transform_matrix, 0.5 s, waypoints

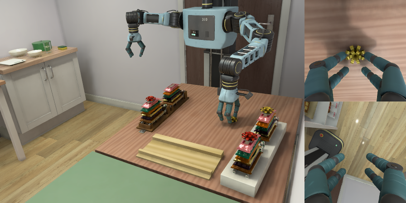R 418 -270 171, 0 0 -100, 61 -79 0, 44, tips 19 -30 131, 19 31 132, -19 29 131, -19 -29 131. L 553 463 24, 0 0 -100, 99 14 0, 36, tips 18 26 131, 19 -26 131, -19 -22 130, -19 22 130. Base. Camera 1403 955 544, -60 -68 -41, -72 69 -8
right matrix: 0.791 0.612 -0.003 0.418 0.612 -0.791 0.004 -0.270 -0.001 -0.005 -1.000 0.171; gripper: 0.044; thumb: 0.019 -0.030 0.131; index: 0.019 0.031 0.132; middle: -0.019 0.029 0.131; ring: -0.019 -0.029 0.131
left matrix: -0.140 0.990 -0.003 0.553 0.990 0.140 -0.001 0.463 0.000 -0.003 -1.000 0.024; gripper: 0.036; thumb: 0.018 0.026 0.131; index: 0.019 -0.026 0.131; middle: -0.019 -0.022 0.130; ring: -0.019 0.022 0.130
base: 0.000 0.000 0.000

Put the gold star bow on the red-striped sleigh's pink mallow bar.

right matrix: 0.791 0.612 -0.003 0.418 0.612 -0.791 0.004 -0.270 0.000 -0.005 -1.000 0.171; index: 0.019 0.030 0.131; middle: -0.019 0.030 0.131
left matrix: -0.266 0.964 -0.002 0.563 0.964 0.266 0.000 0.386 0.000 -0.002 -1.000 0.094; gripper: 0.019; thumb: 0.018 0.020 0.130; index: 0.019 -0.020 0.130; middle: -0.019 -0.019 0.129; ring: -0.019 0.019 0.129
